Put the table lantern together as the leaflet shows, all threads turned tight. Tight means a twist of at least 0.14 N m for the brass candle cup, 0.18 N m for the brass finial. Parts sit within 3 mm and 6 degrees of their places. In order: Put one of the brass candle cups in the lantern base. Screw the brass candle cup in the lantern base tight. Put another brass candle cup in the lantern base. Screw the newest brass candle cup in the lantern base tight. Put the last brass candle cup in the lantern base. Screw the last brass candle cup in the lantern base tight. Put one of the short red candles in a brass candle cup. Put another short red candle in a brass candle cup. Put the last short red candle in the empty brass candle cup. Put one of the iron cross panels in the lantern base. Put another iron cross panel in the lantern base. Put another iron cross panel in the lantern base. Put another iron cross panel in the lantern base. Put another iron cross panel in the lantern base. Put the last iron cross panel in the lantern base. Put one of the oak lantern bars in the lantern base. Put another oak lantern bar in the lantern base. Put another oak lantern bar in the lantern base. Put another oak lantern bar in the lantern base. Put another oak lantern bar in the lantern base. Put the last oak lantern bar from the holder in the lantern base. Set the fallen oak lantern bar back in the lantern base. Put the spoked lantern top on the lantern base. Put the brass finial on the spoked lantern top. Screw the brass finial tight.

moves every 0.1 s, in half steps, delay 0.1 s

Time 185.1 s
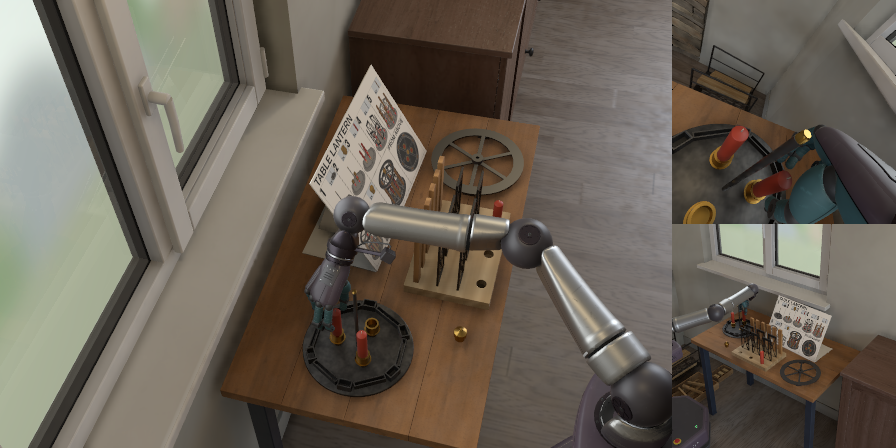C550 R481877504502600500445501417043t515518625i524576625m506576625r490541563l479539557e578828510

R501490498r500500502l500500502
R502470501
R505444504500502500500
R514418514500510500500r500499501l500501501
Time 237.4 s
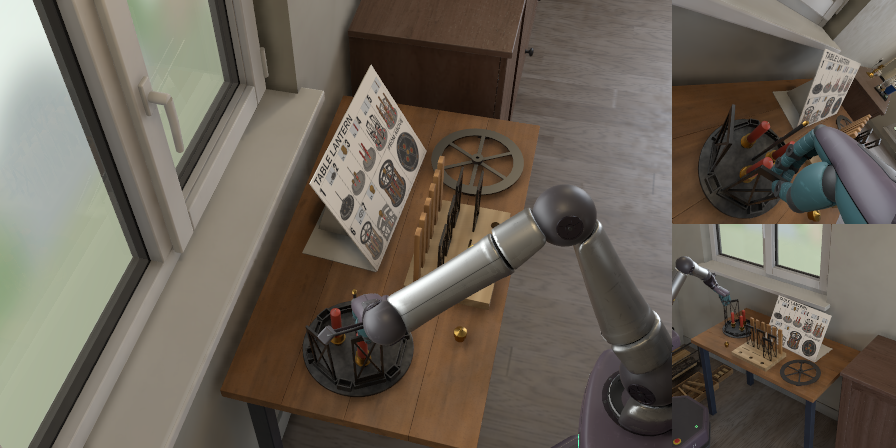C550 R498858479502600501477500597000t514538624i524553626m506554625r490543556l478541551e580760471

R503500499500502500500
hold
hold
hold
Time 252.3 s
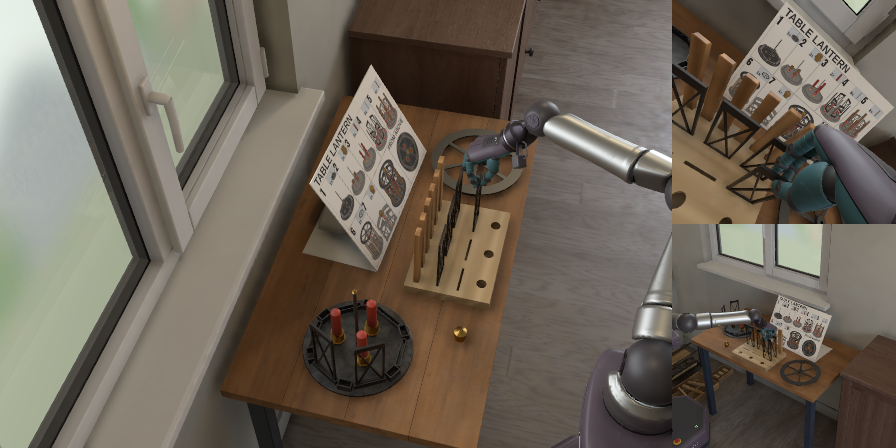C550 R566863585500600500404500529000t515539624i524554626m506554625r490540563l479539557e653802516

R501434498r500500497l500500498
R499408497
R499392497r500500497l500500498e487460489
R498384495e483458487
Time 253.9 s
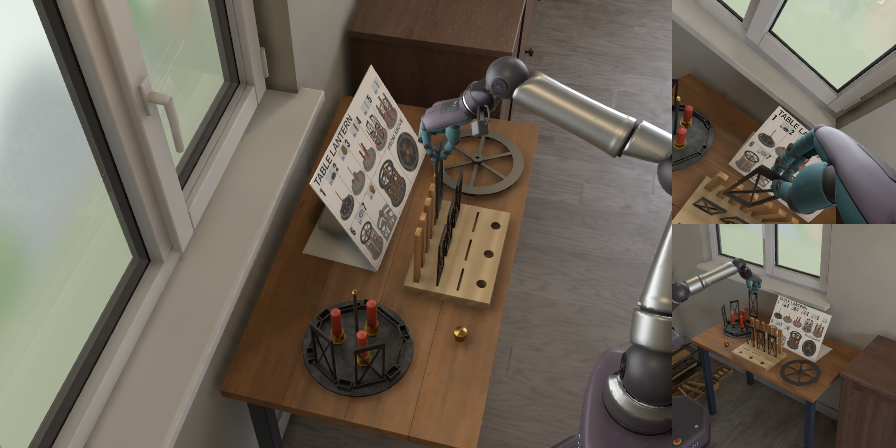C550 R535805550500600500404500529000t515539624i524554626m507554625r490542556l478542551e637769500

R393498410e430484493
R389500415500498500500e422490496
R385506420e414494495
R382528423e408504499
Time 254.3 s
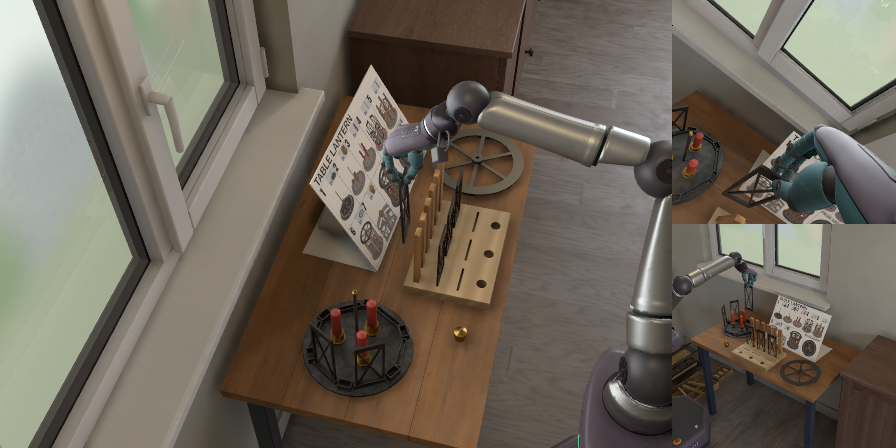C550 R516805534500600500404500528000t515539624i524554626m507554625r490542556l478542551e625765498

R378556426
R377584430
R376600433
R378610439
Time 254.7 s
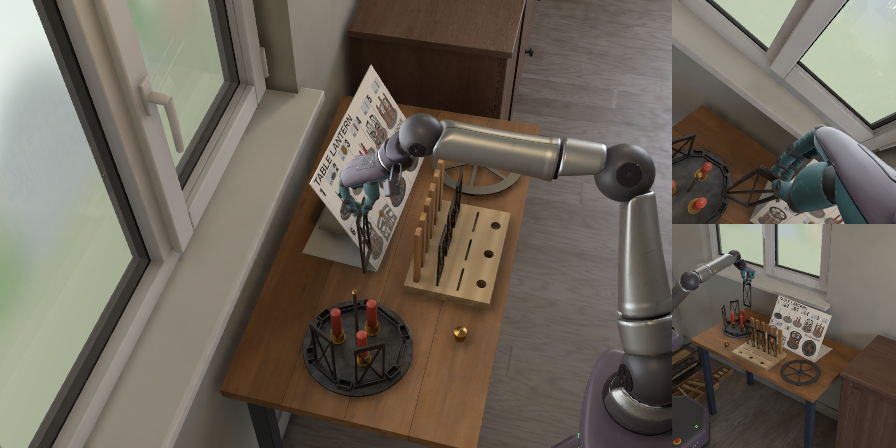C550 R494814521501600500404501528000t515539624i524554626m507555625r490542556l478542551e608767498

R383614443e390556503
R404614453
R429614467
R460610483
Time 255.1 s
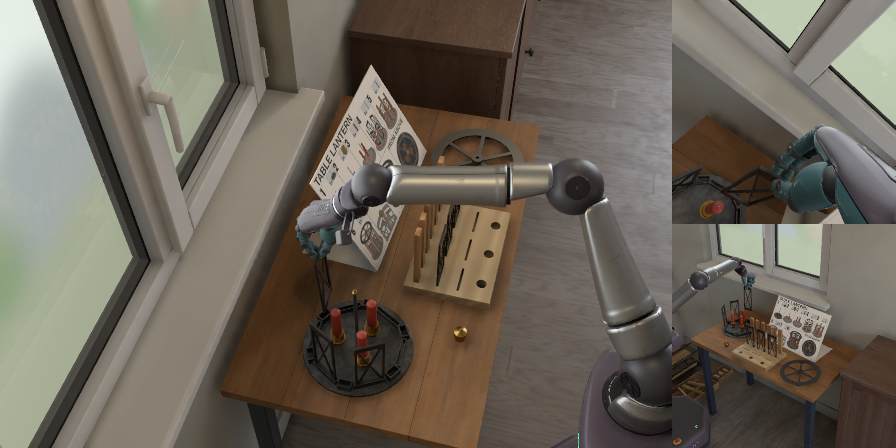C550 R474834511501600500404501528000t515539624i524554626m507555625r490542556l478542551e589775498

R482604491
R497580497
R501552498
R503524499
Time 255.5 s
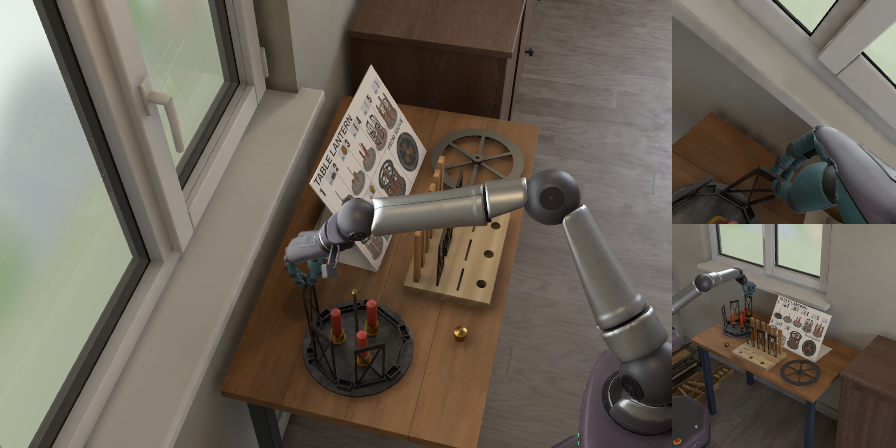C550 R468852509500600500404500528000t515539624i524554626m507555625r490542556l478542551e582781499

hold
hold
hold
hold
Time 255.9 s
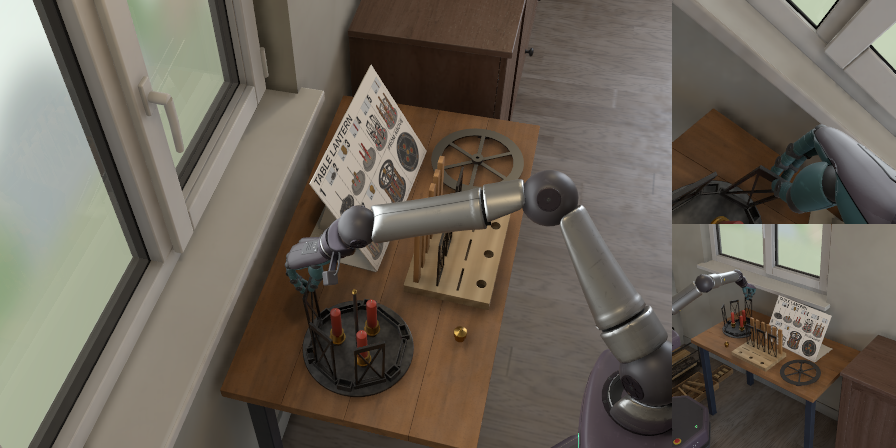C550 R468856509500600500404500528000t515539624i524554626m507555625r490542556l478542551e581782499

hold
R502496501
R504496501
hold
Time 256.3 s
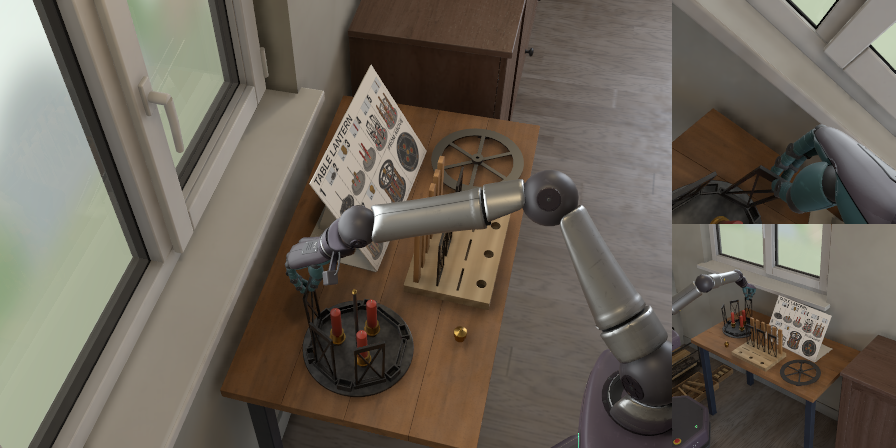C550 R468856509500600500404500528000t515539624i524554626m507555625r490542556l478542551e582782499

hold
Rt501514495m499493496r500501500
hold
hold
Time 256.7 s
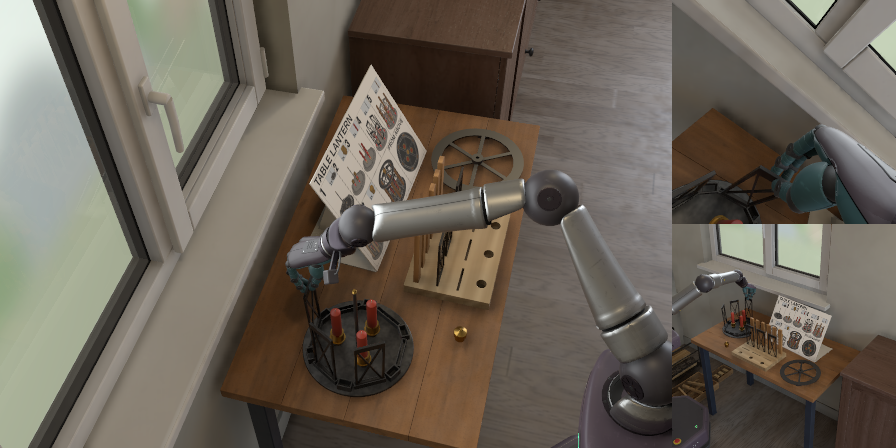C550 R468855509500600500404500528000t515539624i524554626m506555625r490542556l478542551e582782499

R500502500
R498504499500502500500e494512504
R496506500500504500500e493512502
R496506500e492508499
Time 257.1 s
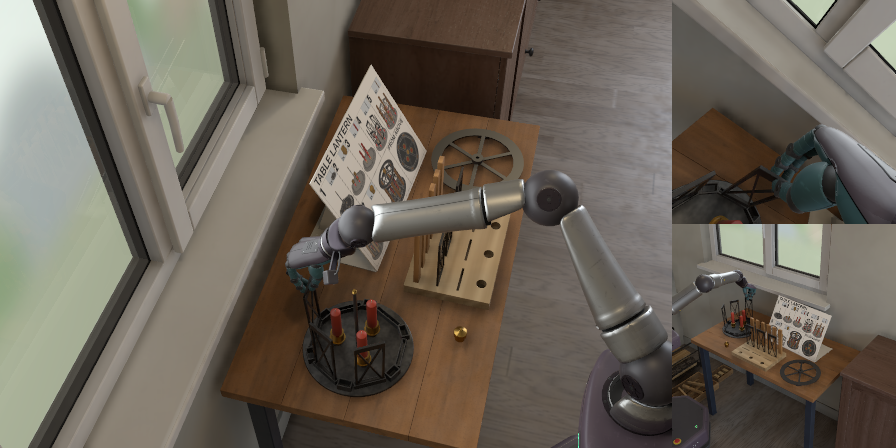C550 R468856509500600500404500528000t515539624i524554626m506554625r490543556l478542551e581783499

R496506499500504500500e491504496
R496506499500504500500
R498504499
hold
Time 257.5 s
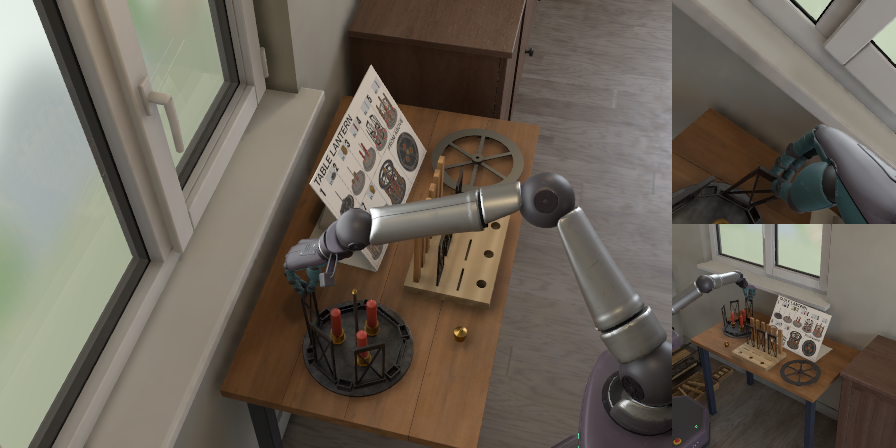C550 R467857509500600500405500530000t515539624i524554626m506554625r490543556l478542551e580784499

hold
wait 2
R503498497500502500500
R503500497
hold
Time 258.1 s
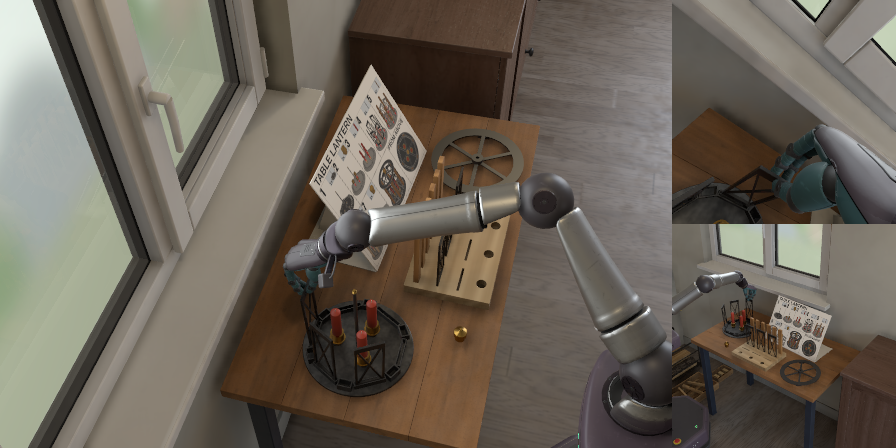C550 R467858509500600500405500531000t515539624i524553626m506554625r490543556l478542551e580784499

hold
R501502496
R501506496
R503512497
R503512499
hold
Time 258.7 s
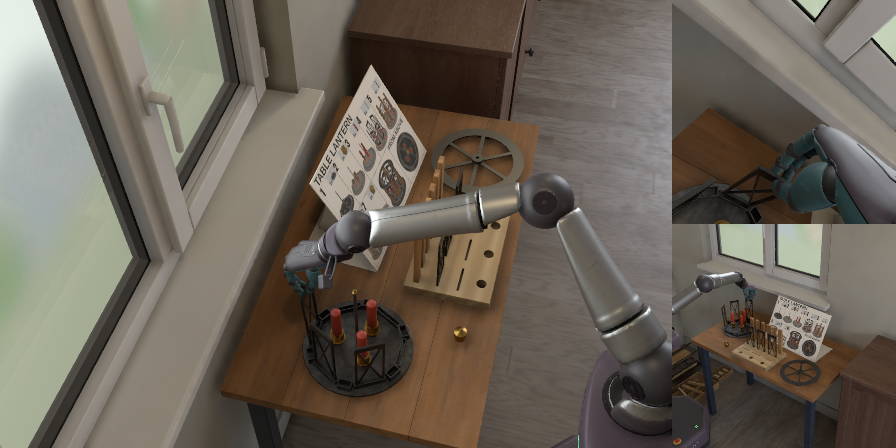C550 R467858509500600500405500532000t514539624i524553626m506554625r490543556l478542551e580783499

hold
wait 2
R503502497
R503494497t503514496i498492497
R503494497
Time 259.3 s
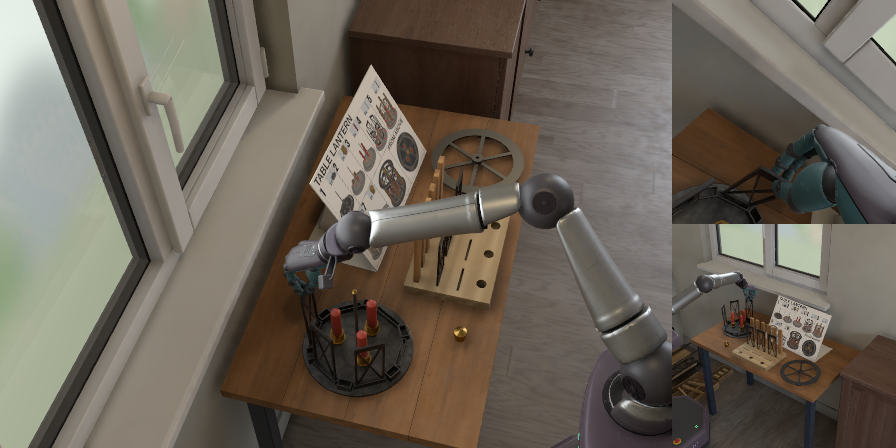C550 R467858509500600500405500532000t514539624i524553626m506554624r490543556l478542551e580784499

hold
R503496499
hold
hold
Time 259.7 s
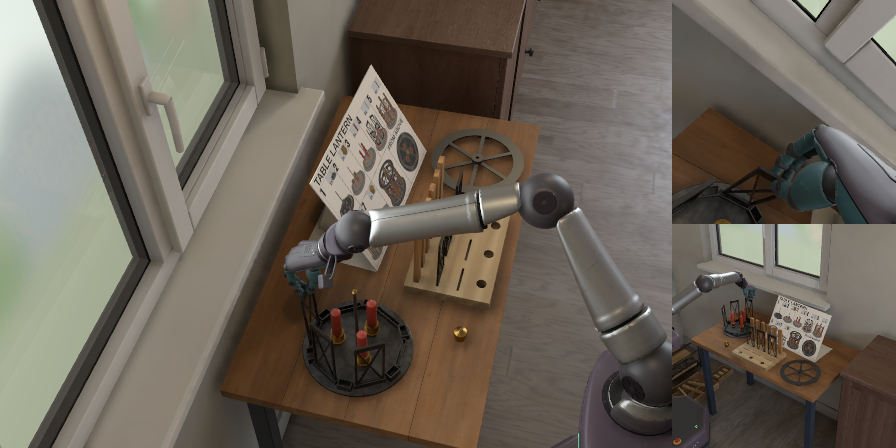C550 R467858509500600500405500532000t515539625i524553626m506554624r490543556l478542551e580783498

hold
hold
R503498497
hold
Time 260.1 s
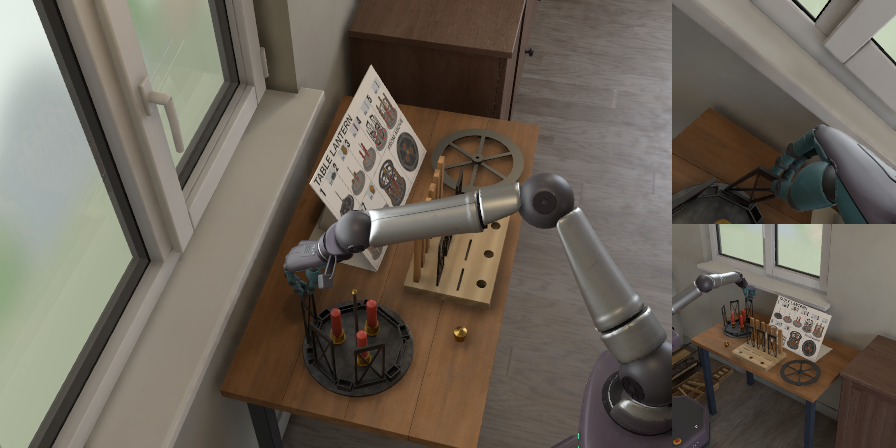C550 R467858509500600500405500532000t515539625i524553626m506554624r490543556l478542551e580783499

hold
R503498499
R503504499
R503508499
R503510499
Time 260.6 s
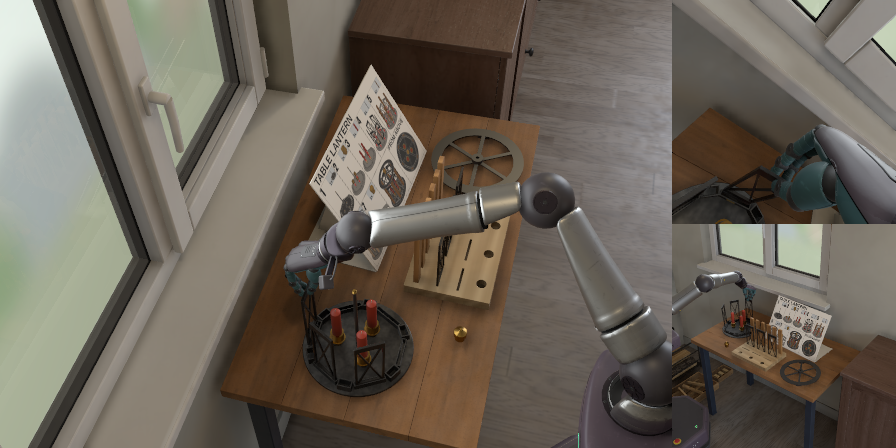C550 R467858509500600500405500532000t515539625i524553626m506554624r490543556l478542551e580783498

R503508499500500500500
Rt502514495i498491497m500494498
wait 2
R503500499
R503494499
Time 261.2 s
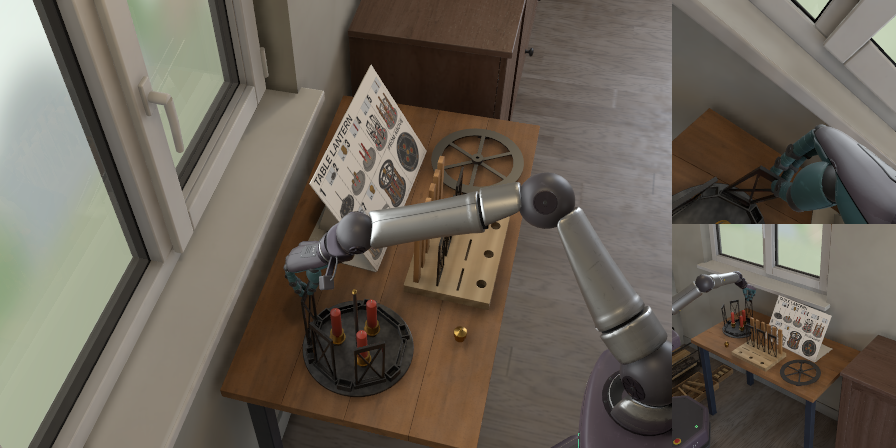C550 R467858509500600500405500532000t515538625i525553626m507554625r490543556l478542551e580783498

hold
R503494497
Rt503515494
hold
